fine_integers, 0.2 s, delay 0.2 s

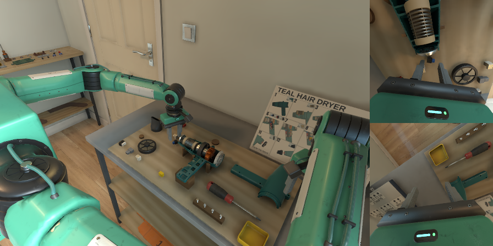R 483 -628 210, -1 0 -100, 34 94 -1, 72. L 605 -102 58, 0 0 -100, -94 35 0, 36. Base. Camera 67 -594 651, 63 51 -58, 64 -77 2
48265,-62767,21004,-5375,-30837,100,7180,60484,-10182,5811,17876,-25800,-28,3633,0,0,0

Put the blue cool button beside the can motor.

48270,-62764,21005,-5378,-30836,98,7180,60612,-10157,3641,17811,-25709,28,3633,1,8,3
